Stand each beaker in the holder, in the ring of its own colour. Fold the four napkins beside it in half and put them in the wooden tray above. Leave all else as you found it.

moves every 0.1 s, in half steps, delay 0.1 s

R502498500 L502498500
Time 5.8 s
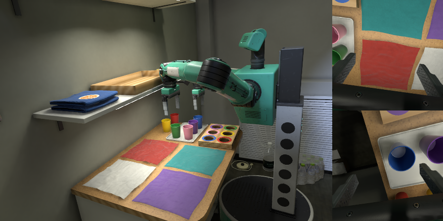C517 R544611615500600500448500414110e586566699 L498586526500600501448500414110e538530441

E500490
E500466
E500432
E500400
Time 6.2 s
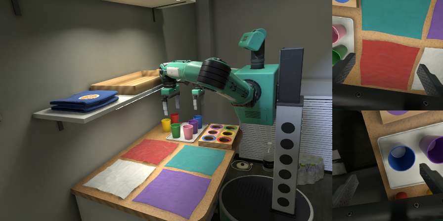C517 R544611615500600500448500414110e586566698 L498586526500600501448500414110e538530441

E500379
E500373
E500386
E500415
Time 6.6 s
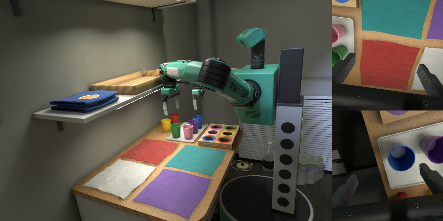C517 R544611615500600500448500414110e586566698 L498586526500600501448500414110e538530441

hold
hold
hold
hold
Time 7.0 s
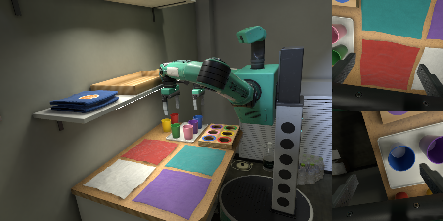C517 R544611615500600500448500414110e586566698 L498586526500600501448500414110e538530441

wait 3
E505501
E524507
E555516
E589526
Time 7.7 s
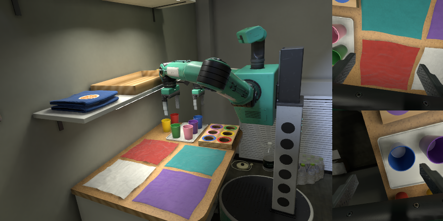C517 R544611615500600500448500414110e586566698 L498586526500600501448500414110e538530441

E618535
L504498501 E636540
E641541
E631538
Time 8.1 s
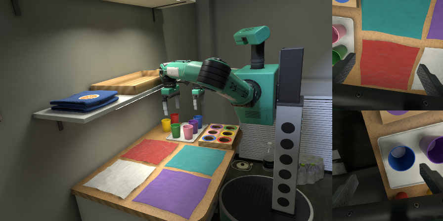C517 R544611615500600500448500414110e586566698 L498586526500600501448500414110e538530441

E607531
E572521
hold
hold
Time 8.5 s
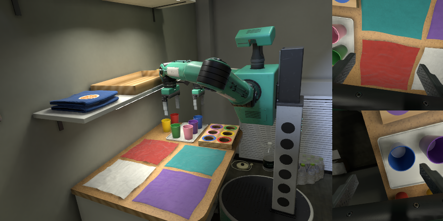C517 R544611615500600500448500414110e586566698 L498586526500600501448500414110e538530441

hold
hold
hold
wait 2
B496500500
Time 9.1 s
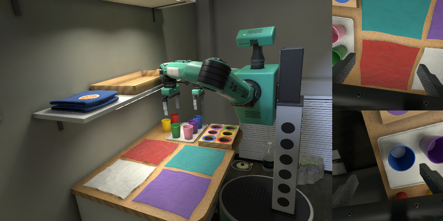C517 R544611615500600500448500414110e586566698 L498586526500600501448500414110e538530441

B484500500
B469500500
B455500500
B446500500
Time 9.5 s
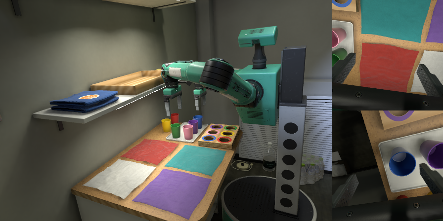C517 R551611611500600500448500414110e596566692 L505586522500600500448500414110e548530435

B441500500
B443500500
B449500500
B460500501
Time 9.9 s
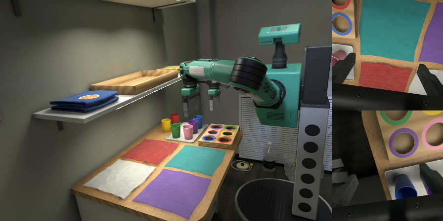C517 R573611598500600500448500414110e617566680 L527586509500600501448500414110e568530423

B474500501
B489501500
R498502504 B498508500
B501521500
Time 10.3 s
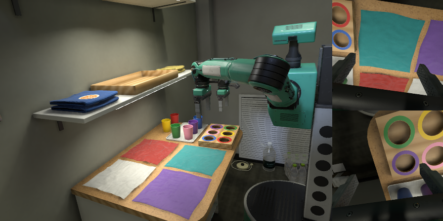C517 R580611593500600500448500414110e622567676 L535586504500600500448500414110e574530419

B500535500
B500548500
B499556500
B500560499
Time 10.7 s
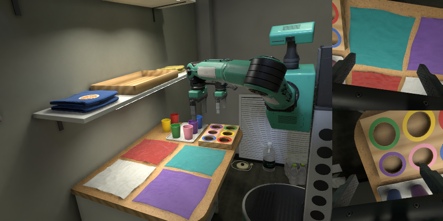C517 R572611580500600500449500414110e612566660 L527585490499600500449500414110e564530402

B500559499
B500554500
B500544500
B500532500
